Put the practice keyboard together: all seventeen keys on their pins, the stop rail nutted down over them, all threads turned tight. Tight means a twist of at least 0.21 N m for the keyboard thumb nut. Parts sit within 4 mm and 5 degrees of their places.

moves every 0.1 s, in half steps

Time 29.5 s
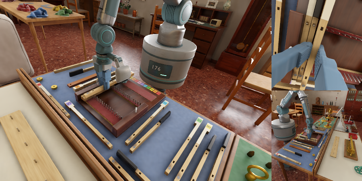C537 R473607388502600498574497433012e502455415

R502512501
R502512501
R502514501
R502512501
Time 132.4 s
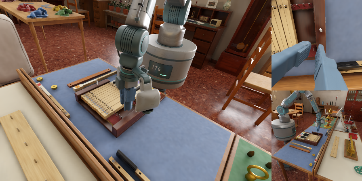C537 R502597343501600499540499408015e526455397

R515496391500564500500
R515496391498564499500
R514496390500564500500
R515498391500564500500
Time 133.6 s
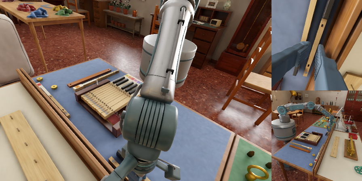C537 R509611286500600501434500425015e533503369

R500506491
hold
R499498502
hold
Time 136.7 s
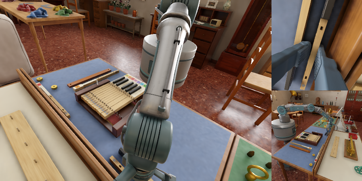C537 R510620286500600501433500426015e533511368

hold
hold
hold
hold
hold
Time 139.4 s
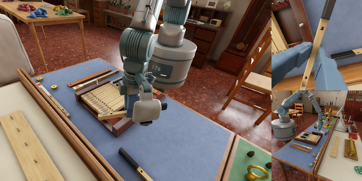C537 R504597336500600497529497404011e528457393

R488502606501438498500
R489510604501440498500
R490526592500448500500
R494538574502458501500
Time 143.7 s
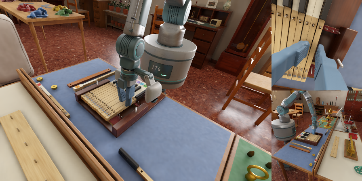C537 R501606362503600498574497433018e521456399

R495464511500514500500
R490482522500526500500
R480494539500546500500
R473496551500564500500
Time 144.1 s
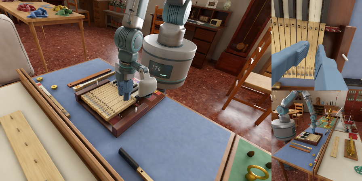C537 R498602367502600498556497417018e520452403

R468498562500574500500
R466500566502578501500
R467498569502580501500
R466498566502580501500
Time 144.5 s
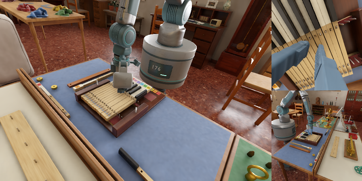C537 R491602380501600497505497400018e515450409

R466498566502580501500
R466498566502580501500
R466498566502582501500
R468498567502580501500
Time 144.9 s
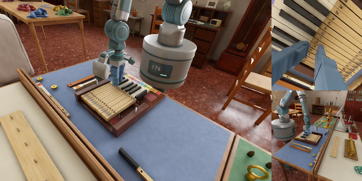C537 R484603393500600498450498413018e509449417

R468498567502580501500
R468498567502580501500
R468498567502580501500
R466498566502580501500
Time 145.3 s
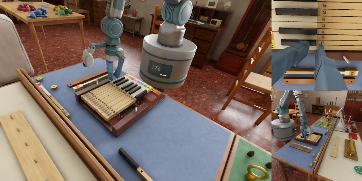C537 R477603406499600499412499453018e504448424

R466496566502580501500
R468496567500582500500
R469498565500580500500
R469500565501580498500
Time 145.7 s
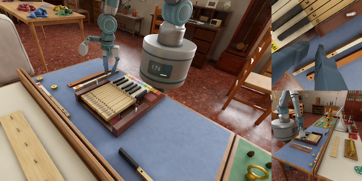C537 R470603419500600499400500507018e499448433

R467504564503580499500
R469510565503580499500
R471526560502570501500
R476540549500558500500
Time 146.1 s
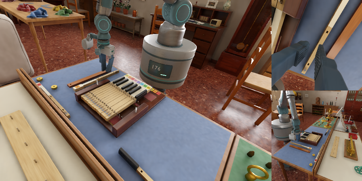C537 R464606431500600500417501556018e493450441

R485540533500538500500
R495526517502522501500
R499510506
hold
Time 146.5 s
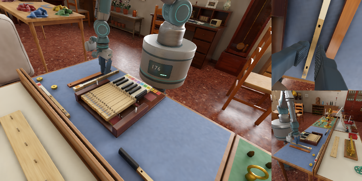C537 R462612435501600500426500567018e487455442

R500496500499500502500
R502496501
hold
hold
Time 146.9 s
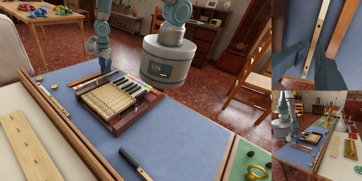C537 R462611435500600500426500568018e487455443

R502506501
R502514501
R502524501
R504528500
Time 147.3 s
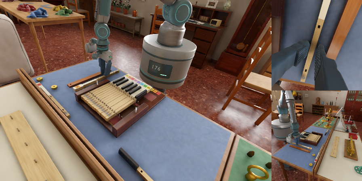C537 R462615435500600500426500567018e485457442

R505528498
R505522498
R505516498
R504510500
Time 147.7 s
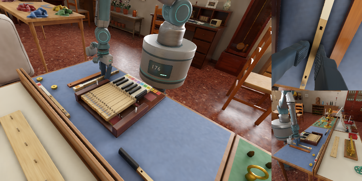C537 R463620434500600500426500567018e482462441

hold
hold
R502500501500500500482
hold
hold
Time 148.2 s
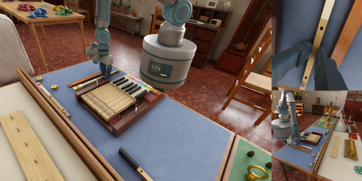C537 R463620434500600500426500567012e482462440

hold
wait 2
R502492501
R502480501
R502452501500498500500
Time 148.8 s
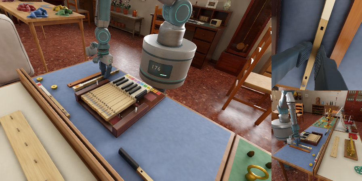C537 R463619434500600500426500567012e483461441

R505428498500496500500
R509410489500486500500
R514410478500474500500
R520426465500458500500
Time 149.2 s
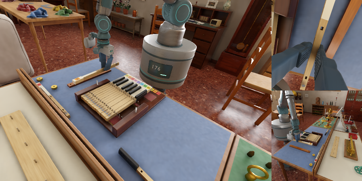C537 R464603432500600500420500560012e494448442

R526448457500446500500
R528474451500440500500
R531490450500438500500
R531498450500438500500
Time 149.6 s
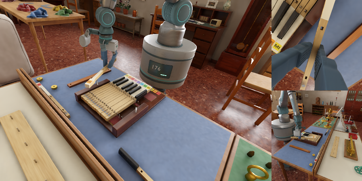C537 R469597423500600501403499524012e502444438

R531498450500438500500
R529496449497438501500
R530496448497438501500
R530496448497438501500
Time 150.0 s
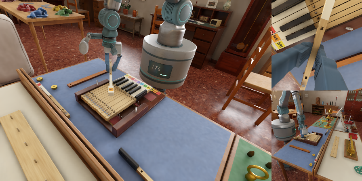C537 R475597412499600500402499481012e506443431

R530498448500438500500
R529498449500438500500
R531498450498438499500
R531496450498438499500
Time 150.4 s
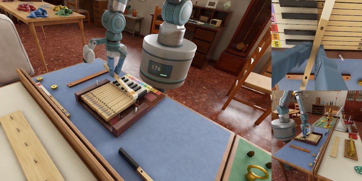C537 R481597402499600500419499441012e510444425

R531496450498438499500
R529498449498438499500
R531498450497438501500
R532498448497438501500
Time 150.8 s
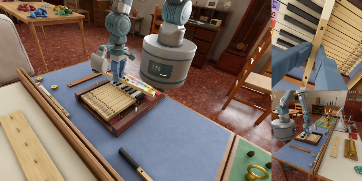C537 R486597392499600499452498412012e513444419

R532496448500438500500
R529496449500438500500
R529498449498438499500
R531498450498438499500
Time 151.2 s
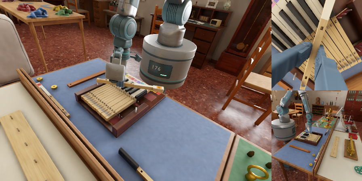C537 R491596382499600498489498401012e518445414

R531498450498438499500
R529496449498438499500
R529498449498438499500
R529500449498438499500
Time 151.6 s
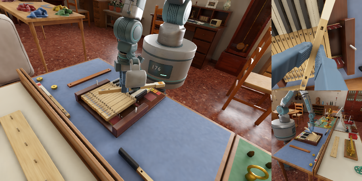C537 R498597371501600498537498407012e522447408

R530508452500438500500
R526522457500446500500
R522536464498456499500
R517536477498470499500
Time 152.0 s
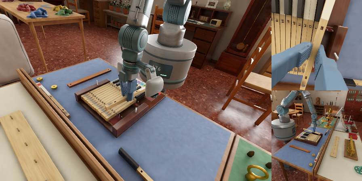C537 R503601362502600498569498428012e524452401

R507524488498484499500
R503508497
hold
R501496503500500500500
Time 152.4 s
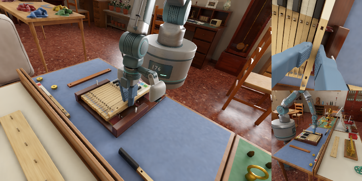C537 R504605360502600498574497433012e523454399

hold
hold
R500504500
R500510500
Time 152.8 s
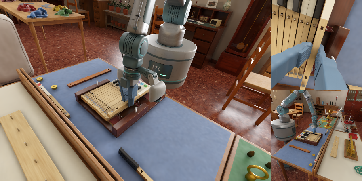C537 R504605360502600498574497433012e523455399

R500512500
R500512500
R500512500
R500514500
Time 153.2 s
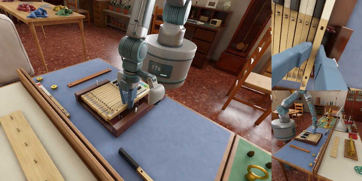C537 R504608360503600498574497433012e522457397

R502514501
R502512501
R501506503
hold
R501500503
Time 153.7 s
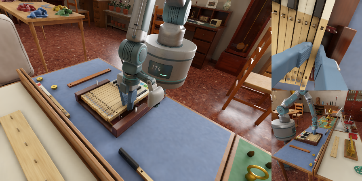C537 R504611360502600498574497433012e521459396

hold
hold
R502500501500500500510
R502500501500500500504
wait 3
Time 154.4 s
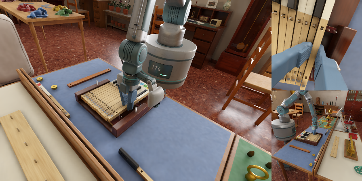C537 R504611360502600498574497433012e521459396

hold
hold
hold
hold
hold
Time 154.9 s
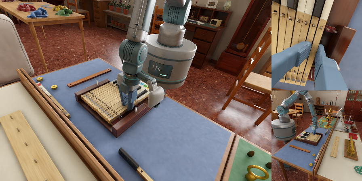C537 R504610360502600498574497433014e521459396

R502492501
R504480502
R504464502
R499454502
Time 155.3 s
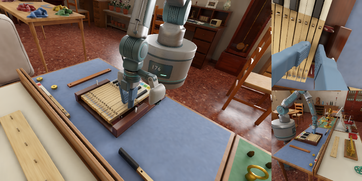C537 R504606360502600498574497433016e522456397

R484462502
R467480505
R439494510
R415498515502500501500
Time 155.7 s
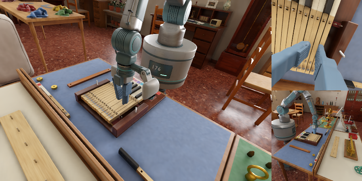C537 R495602361502600498574497433016e520454401

R396498517
R389498519
R387498518
R389498519501500503500
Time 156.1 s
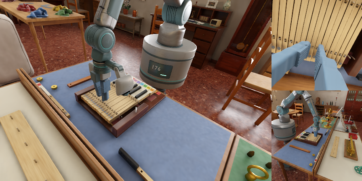C537 R473603364503600498574497433016e509458405

R389496519
R389498519
R387498518501500503500
R390498517
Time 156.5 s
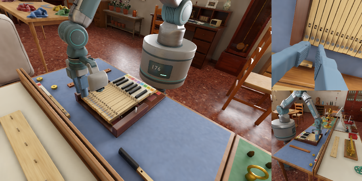C537 R450603367502600499574498433016e498465409

R390496517
R390498517501500503500
R390504517
R394512517
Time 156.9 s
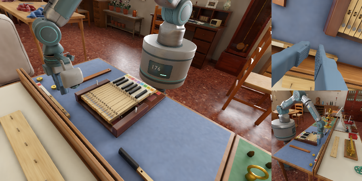C537 R428603370502600500574499433016e487475412

R406528515500500504500
R424540513
R455536508
R476522505
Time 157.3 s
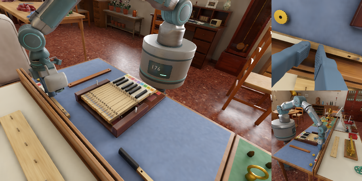C537 R414611372501600500574499433016e479488414

hold
hold
hold
hold
hold
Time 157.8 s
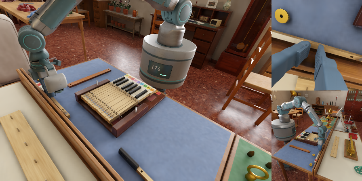C537 R413611372500600500574500433016e479490414

hold
R504496500
hold
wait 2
R502512501
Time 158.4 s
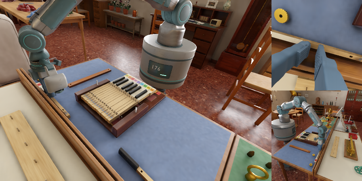C537 R414611372500600500574500433016e479489414

R502524501
R502526501
R502512501
R507504499
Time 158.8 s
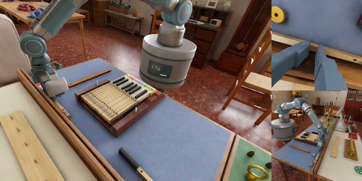C537 R413616372500600500574500433016e478493413

R512502492
R521500483
R529500478
R534500473
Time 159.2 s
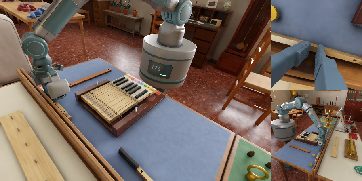C537 R417616369500600500574500433016e479492411

R534500473
R534500472
R533500475
R527500479
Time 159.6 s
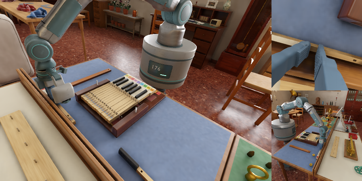C537 R423616364500600500574500433016e482490408

R521500487
R516500494
R519500497
R528500497
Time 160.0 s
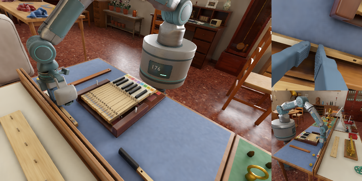C537 R426616362500600500574500433016e484489407

R537500496
R541500496
R540500498
R540500498
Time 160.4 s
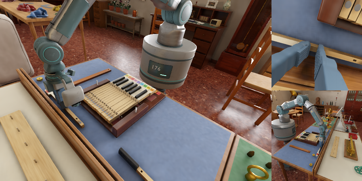C537 R433616361500600500574500433016e487485405

R538500497
R532500497
R524500500
R513494501
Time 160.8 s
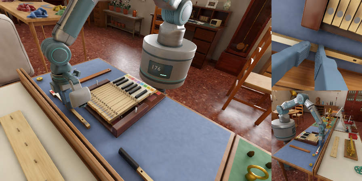C537 R438616360500600500574500433016e489482404

R508488501
R504480502
R502472501500498500500
R500458504500490500500
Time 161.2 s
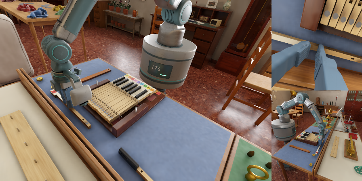C537 R439613360500600500575500433016e490480405

R498448505500478500500
R493452512500460500500
R491470516500444500500
R487486520500432500500
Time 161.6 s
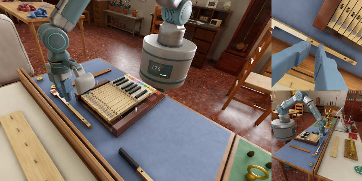C537 R437605362500600499589500454016e491475408

R485494520502428501500
R485496520502426501500
R487498520502424501500
R486498522500424500500
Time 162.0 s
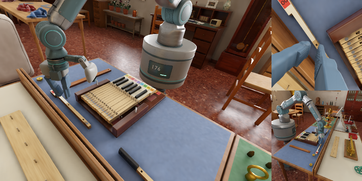C537 R434604366500600500600500504016e489475410

R486498522500424500500
R485500520500424500500
R487506518502426501500
R488520517502436501500
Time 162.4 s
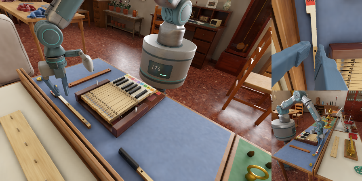C537 R431605370500600500584500554016e487476412

R491532516502448501500
R495532511500468500500
R498520505499484502500
R500506500499494502500
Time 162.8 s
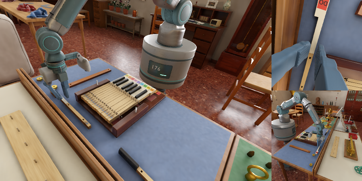C537 R429611372500600500568500573016e485480412

hold
hold
hold
R503506503
R503514503
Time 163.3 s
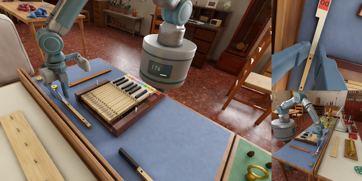C537 R429612372500600500567500574016e485480412

R503524503
R500526500
R500526500
R499522497
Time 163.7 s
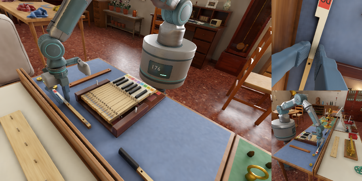C537 R429617372500600500567500574016e483484411

R501516498
R501508498
R502502501
hold
